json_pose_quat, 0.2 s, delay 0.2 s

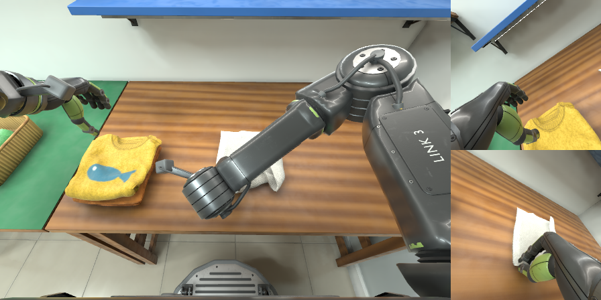R 347 8 22, 7 5 -100, 91 -41 4, 0, tips 16 37 125, 22 50 126, 5 54 125, -12 47 122, -28 49 109. L 439 299 178, 18 -7 -98, -98 0 -18, 63, tips 15 -8 125, 21 -85 125, 4 -86 125, -12 -86 122, -27 -88 109. Base. Head 0 52. Camera 97 2 487, 62 0 -78, 0 -100 0
{"right": {"position": [0.347, 0.008, 0.022], "rotation": [0.002, -0.838, -0.545, -0.043], "gripper": 0.000, "thumb": [0.016, 0.037, 0.125], "index": [0.022, 0.050, 0.126], "middle": [0.005, 0.054, 0.125], "ring": [-0.012, 0.047, 0.122], "little": [-0.028, 0.049, 0.109]}, "left": {"position": [0.439, 0.299, 0.178], "rotation": [0.038, -0.702, 0.705, -0.090], "gripper": 0.063, "thumb": [0.015, -0.008, 0.125], "index": [0.021, -0.085, 0.125], "middle": [0.004, -0.086, 0.125], "ring": [-0.012, -0.086, 0.122], "little": [-0.027, -0.088, 0.109]}, "base": [0.000, 0.000, 0.000], "head": [-0.001, 0.899]}

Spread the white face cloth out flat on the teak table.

{"right": {"position": [0.348, 0.007, 0.022], "rotation": [0.003, -0.837, -0.545, -0.042], "thumb": [0.021, 0.079, 0.101], "index": [0.018, 0.025, 0.113], "middle": [0.005, 0.042, 0.120], "ring": [-0.012, 0.047, 0.121], "little": [-0.028, 0.050, 0.109]}, "left": {"gripper": 0.062, "index": [0.021, -0.086, 0.125]}, "head": [0.001, 0.899]}
